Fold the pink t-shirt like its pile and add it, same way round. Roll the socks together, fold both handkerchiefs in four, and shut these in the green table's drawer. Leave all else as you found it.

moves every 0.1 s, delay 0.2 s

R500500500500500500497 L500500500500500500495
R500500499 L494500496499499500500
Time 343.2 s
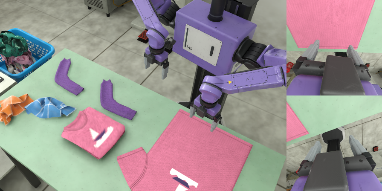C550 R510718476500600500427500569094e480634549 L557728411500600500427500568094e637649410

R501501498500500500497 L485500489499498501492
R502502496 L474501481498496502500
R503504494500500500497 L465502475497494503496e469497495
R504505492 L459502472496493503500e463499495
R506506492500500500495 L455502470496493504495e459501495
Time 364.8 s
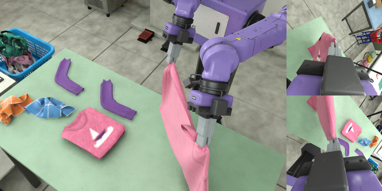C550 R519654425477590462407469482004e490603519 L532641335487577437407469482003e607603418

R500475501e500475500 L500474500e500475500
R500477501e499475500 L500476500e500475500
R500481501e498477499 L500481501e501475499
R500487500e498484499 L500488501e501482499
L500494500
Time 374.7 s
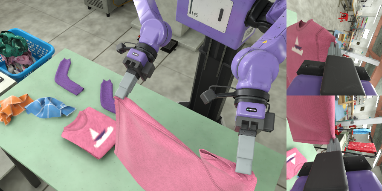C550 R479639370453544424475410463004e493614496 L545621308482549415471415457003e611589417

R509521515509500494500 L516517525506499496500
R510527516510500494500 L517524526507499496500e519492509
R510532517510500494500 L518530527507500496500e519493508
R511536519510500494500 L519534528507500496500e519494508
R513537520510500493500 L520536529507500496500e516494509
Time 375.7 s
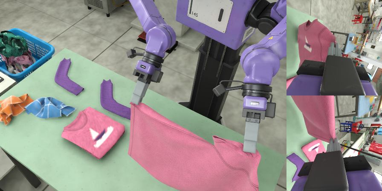C550 R489666387464571440460430441004e486615500 L561646333490566426461429442003e626582426

R520541529508500495500 L522539533508499495500e509497507
R520541530508500494500 L522540533508500495500e502494509
R520541531509500494500 L522540534508500495500e489489515
R520540530509500494500 L522540534508500494500e474484521
R519541531510500494500 L521539534509500494500e465485522
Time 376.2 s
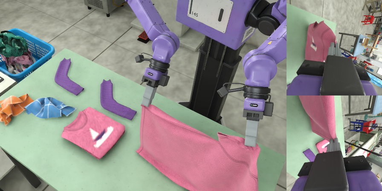C550 R499684400471581449455442433004e482617502 L571664347495575434456439434003e628579431

R519541531510500494500 L521539533509500494500e461489521
R520541530510500493500 L522540533510500494500e459493518
R521542530510500493500 L523540533510499493500e459498514
R521541530511500493500 L523540533510499493500e460501510
R521540530511500493500 L522539533510500493500e461505506
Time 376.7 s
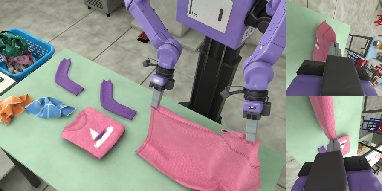C550 R508703413479590462450457425004e481622502 L581682362502583445451453427003e610574441

R519538529510500493500 L521538532510500494500e465507502
R518537528510500493500 L520536530510500494500e470510498
R518535527509500494500 L519534528509500494500e477511493
R518533526509500494500 L518533527509500494500e483512489
R517533526509500494500 L518532527509500494500e485512486
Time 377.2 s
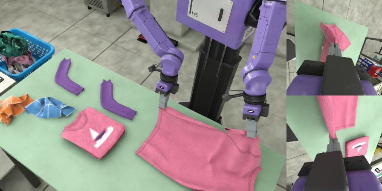C550 R516721426489596476446474420004e480629500 L590699376511590457447469421003e594578442

R516532525509500494500 L518532527509500494500e486514485
R515530524508500495500 L516530525509500494500e486515484
R514528522507500495500 L515528523508500494500
R512523519506500496500 L512523519507500495500
R510517515505500496500e500515499 L510518515506500497500
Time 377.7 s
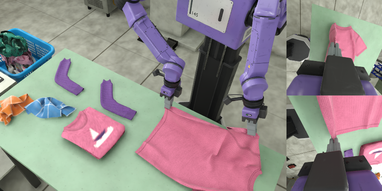C550 R524735437497599489444489418004e480637499 L598713387519593470445485418003e586584436

R506510509 L506510509504500498500
R503504504
hold
hold
hold
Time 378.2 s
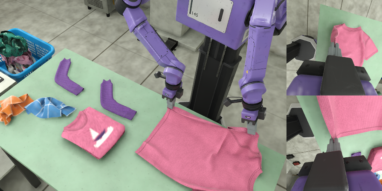C550 R526739441500600493444494417004e480640499 L601718391522594475445491417003e585587433

hold
R500500500 L500500500
L500501499
R499502499501500500500 L497504495502500499500
R498503498502500499500 L494507490503500498500
R497505496503500498500 L490512485504500498500
R497506495 L488516481504500497500
R496507495502500498500 L486520478504500497500
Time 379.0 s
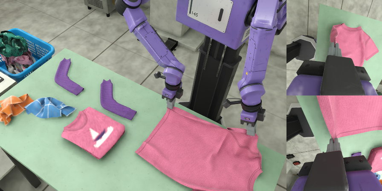C550 R526740441501600494444496417004e480642499 L599719389524594477445493417003e588589428

R496508495502500499500 L485521477503500498500
R496508495502500499500 L485522478502500499500
R496508494 L485523478
R496509494 L485525478500501500500e497528480
R495509494 L484527478500501500500
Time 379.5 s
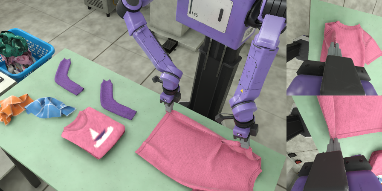C550 R524744438503600498444500417004e481645498 L593728379527595482445500417003e590599416

R495509494500501500500 L484528478500501500500
R495509493 L484528479500501500500
R496509494 L486526482
R497508495500501500500 L489523486499502500500
R497508495500502500500 L491520489
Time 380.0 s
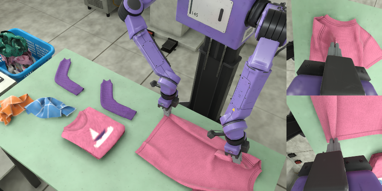C550 R522748435503600498443500418004e483649497 L586741369527594482444501417003e588614408

R497508496 L492518491
R497507497 L494515492500501501500
R498505497500501500500 L496512494
L497507496
L499503499500501500500
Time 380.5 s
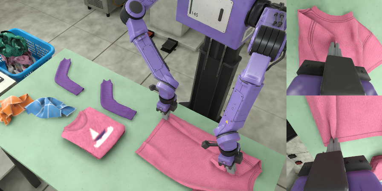C550 R521751433503600498442500419004e484651496 L582750365527594481442500418003e586622406

hold
R500500501
hold
hold
R500501500 L499501498
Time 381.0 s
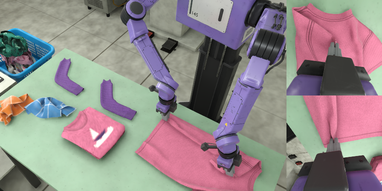C550 R521752433503600498441500419004e485651496 L581751364526595481441500419003e586623406

Re498504503 L497501496
R500501500 L496501494
R499501499500500500510 L495501493500500500511
R498501498500500500509 L496501494
R498500497500500500511 L496501494500500500515e505505496
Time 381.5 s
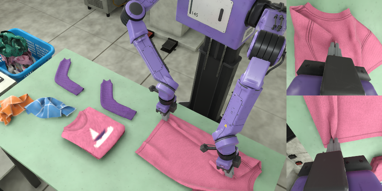C550 R520752433503600498441500419014e484653496 L580751362526595481441500419012e586624405

R497500495 L496500494
R497500494500500500512 L496500494500500500513
R496500494 L496500494
R496499495500500500504 L497499495
R496496496 L497495496
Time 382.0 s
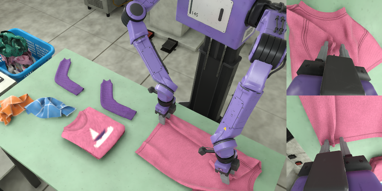C550 R519752431503600498441500419036e485654496 L578751359526595481441500419040e588626404

R497491496 L497491497500500500504
R497485496 L497485496
R498481496 L498481496
R496477494 L496476495500500501500
R494474492500499500503e496489501 L495474495502499502500
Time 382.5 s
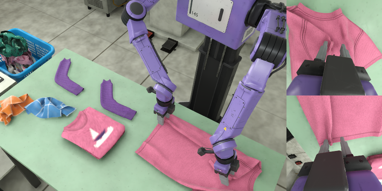C550 R518748429503600498441500419040e485651496 L577747357526595481441500419044e589624404

R490470488500499501500e497488501 L492471494503499504500
R488468486501499501500 L491470493504498506500
R486467483501498501500 L489469493505498508500
R486468483501498501500 L489470493506498508500e529488496
R487470484501498502500 L490473494506499508500e527492496
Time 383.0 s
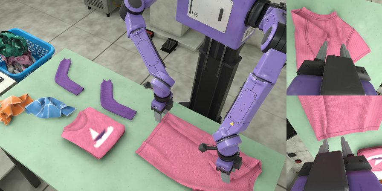C550 R513735423502600498443500418043e484645495 L574734355520597486443500418044e597616403

R488475487 L491477495505499507500e522495497
R492484492501499501500 L494486497e513497499
R496493496 L497493498
hold
hold
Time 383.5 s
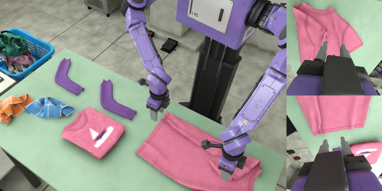C550 R509725418500600500444500417043e486642494 L570725353512599492444500417044e605613402

hold
hold
B501500505
B502500513
B503500524
R501500499 L502500500 B504500534
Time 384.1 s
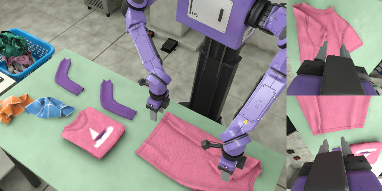C550 R510725418500600500445500416043e486642492 L571725352512599492445500417044e607613402

B505500543
L502500500 B506500551
R501500500 L502500500 B508500559
R501500500 B509501566
B509501572
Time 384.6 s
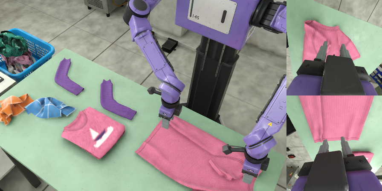C550 R524725405500600500458500409043e491642474 L595725350513599494458500409044e624613405

B509501576
L501500500500499500500 B510501579
R501499501 L501500501 B511501582
B511501583
B511501583
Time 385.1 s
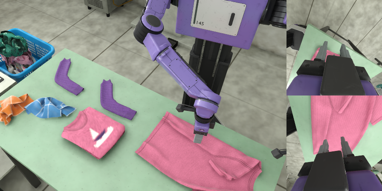C550 R556725389500600500484500401043e505642445 L639725355514599498485500401044e653613416

B510501582
B510501580
L500499501 B510501576
B509501571
B508501566
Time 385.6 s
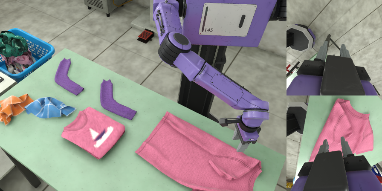C550 R594725382500600500514500401043e529642421 L684725374514599502515500401044e678613436

B507501559
L499499500 B507501551
R499500500 B506501542
B504500534
R498500499 L498500499 B503500524
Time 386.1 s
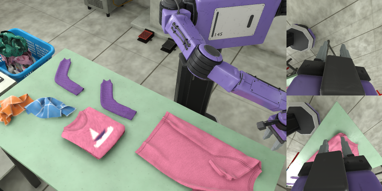C550 R623725384500600500536500407043e549642408 L712725396513599505536500407044e692613454

L498499499500501500500 B502500515
R498499500 B501500505
B501500494
B502500482
L499500499 B504500470
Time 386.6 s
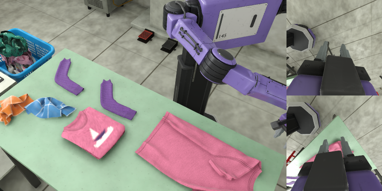C550 R630725385500600500541500409043e553642405 L718725403513599506541500409044e694613458

R498500498 L498500498 B506500460
B508500450
L498500498 B509500441
B510500434
B511500428
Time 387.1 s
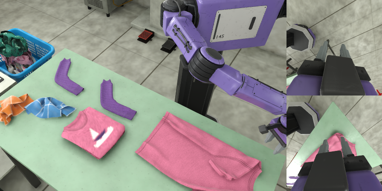C550 R614725377500600500529500404043e538641408 L703725383513599504529500404044e686613438

R499500501 L499499500 B512499423
R499500501500501500500 B512499418
R498500500 L498500499 B513499417
B513499417
L499499500 B513499418
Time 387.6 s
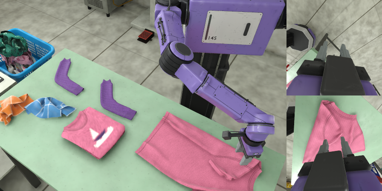C550 R578725367500600500501500400043e513641417 L666725348514599500502500400044e663613405

B512499421
B511499426
R501500501 B510499432
L501500501 B510499439
B509500448
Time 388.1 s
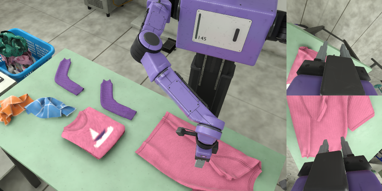C550 R540725367500600500473500404043e492641433 L618725324514599497473500404044e633613381

L502500500 B507500458
B505500468
R502499500 L502499501 B503500479
R502499500500499500500 L502499501 B501500490
R503499500 L503500501
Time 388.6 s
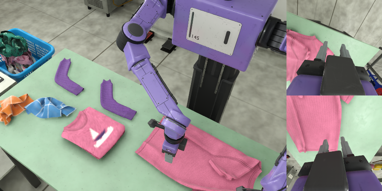C550 R518725372500600500458500409043e484641444 L589725317513599494458500409044e615613371

hold
R501500500
hold
hold
hold
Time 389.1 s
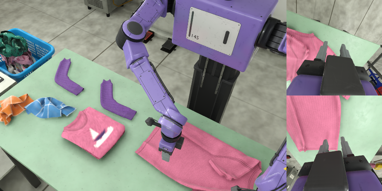C550 R518725372500600500457500410043e484641444 L588725317513599494457500410044e615613371

hold
hold
R492503506500502500500 L487503502501502501500
R483506513500504500497 L473506504502504503500
R474511519500505500500 L459510505502505504500
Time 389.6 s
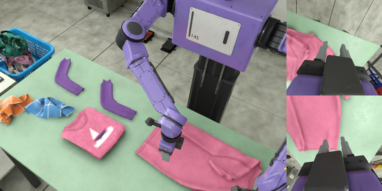C550 R518725373500600500457500410043e483641444 L588725317512599494457500410044e615613371

R469513522500506500500 L452512506502506505497
R467517524500507500500e473502518 L448516507502506505500
R467518525500507500500e473504519 L447519507503507506500
R469521524501506500500e476506519 L450521506503506506500
R471522522501505500497 L454522506502505505500
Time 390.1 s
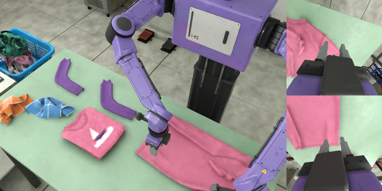C550 R504732383500600499448500414040e472641452 L567732320505600498449501414041e605622369

R476523519500503500497 L461522505501504504500
R480523515500502500500 L469523504500502502497
R484525512 L477525503500501501500
R488527510e496517505 L482527502
R492527507 L488527501
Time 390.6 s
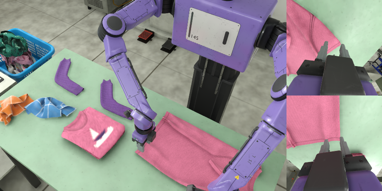C550 R494742391500600500444500417037e466644457 L550742322501600500444500417038e595635370

R496525504 L493525500
R498520501 L497521500
R500516500 L499517500
R500513501 L500513500
R500510500500500500497 L500509500
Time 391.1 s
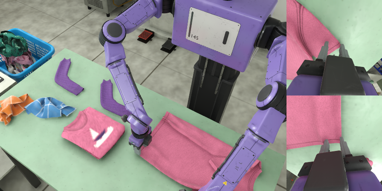C550 R491753392500600500444500417037e466651457 L546753322500600500444500417038e590645371

R500506500500500500490 L500505500
R500503500500500500505
R500502500500500500509
hold
hold
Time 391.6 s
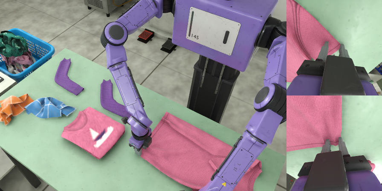C550 R491755393500600500444500417036e467652457 L546754322500600500444500417038e590647371

hold
hold
R500502500500500500493 L501503500500500500493
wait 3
R500502500500500500494 L500503500500500500494
hold
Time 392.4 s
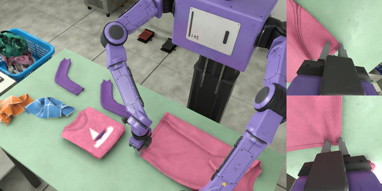C550 R491755393500600500444500417029e467652457 L546754323500600500444500417031e590647371

hold
hold
R500502500500500500494 L500503500501500500493
hold
hold
hold
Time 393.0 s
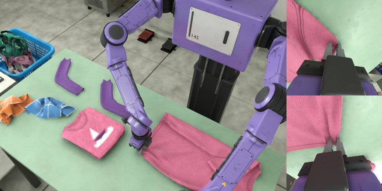C550 R492755393500600499444500417017e467652457 L546754323500600500444500417018e590647371

R500503500501500500494 L501503500500500500494
hold
hold
R500502500500500500500
R500502500500500500496 L501503500500500500495
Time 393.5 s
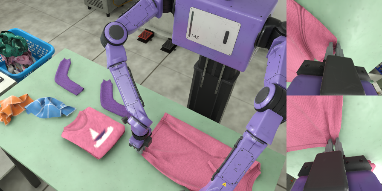C550 R492755393500600500444500417012e467652457 L546754323500600500444500417012e590647371

hold
L500503500500500499503
hold
hold
L501503500500500500497
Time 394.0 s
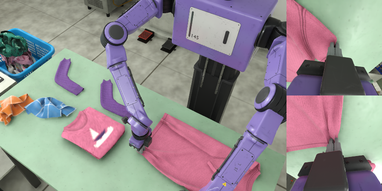C550 R492755393500600500444500417006e467652457 L546754323500600500444500417007e590647371

R499503500500500500495
hold
hold
hold
hold
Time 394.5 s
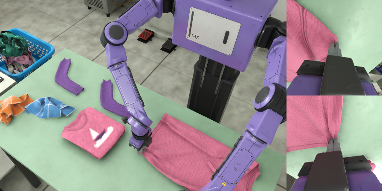C550 R492755393500600500444500417003e467652457 L546754323500600499444499417003e590647371

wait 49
R500499500500500501500 L501496501500500500500e507493498
R500495501499500501500 L502487502499500501500
R501490501497500502500e494492505 L503476504497500502500
R502486503496500502500 L504469507496500503500
R502484504495500503500 L506466510496500503500
R503484505495500503500 L507466511496500503500
R503484505495500504500 L509466513495500503500
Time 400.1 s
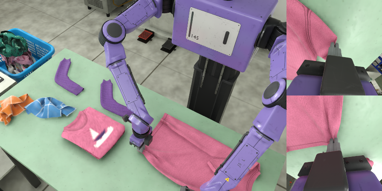C550 R492751393497600496444495417003e464648459 L547746324497600496444495418002e595633370

R505486507495500504500 L512466517494499504500
R506486509494500504500 L515466524493500504500
R507486512493500505500 L519467530493500505500
R508488514492500505500e494486507 L521473533493500505500e505451525
R509492514491500506500e496490506 L522480535492500505500e495457529
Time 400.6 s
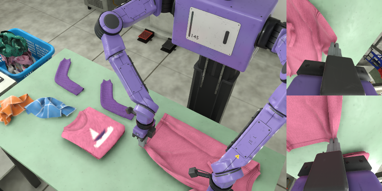C550 R494744396491599487445485418003e462640461 L553731332491599486445484418002e599610375

R509496514491500506500 L523490536492500505500e479465534
R509498513491500506500 L524496537492500505500
R508501514492500506500 L526500538493500505500
R509502515492500506500 L527500539492500505500
R509501514492500506500 L527500539492500506500
